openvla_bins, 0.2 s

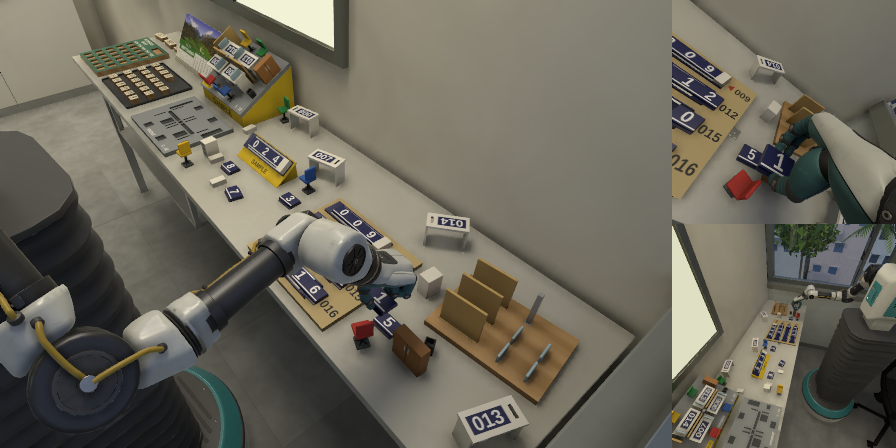R 80 126 771, 3 73 68, 80 -43 42, 29, tips 15 23 124, 23 66 125, 6 68 126, -10 42 58, -21 41 53. Base. Camera 754, -1 -74 -68

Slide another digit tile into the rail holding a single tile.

116 112 158 128 128 127 39 128 130 128 128 127 128 128 126 127 128 128 128 128 128 127 128 128 128
